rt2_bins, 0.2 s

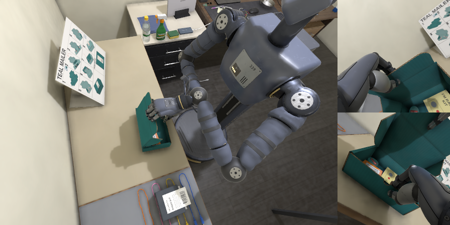R 433 -36 880, 37 -2 -93, 93 -5 37, 0, tips 16 40 124, 22 53 126, 4 52 125, -13 50 121, -27 53 109. L 529 -22 1067, 47 -9 -88, -86 18 -48, 2, tips 15 -37 125, 21 -54 126, 4 -54 125, -13 -53 122, -27 -56 109. Base. Camera 669 267 1747, -28 -35 -90, -90 42 12

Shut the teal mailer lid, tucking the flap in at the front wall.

0 128 128 128 128 128 128 255 128 128 128 128 128 128 128 128 128 128 128 128 128 128 128 146 124 132 130 141 128 255 128 125 126 128 131 127 128 130 127 128 128 128 128 130 128 128 128 128
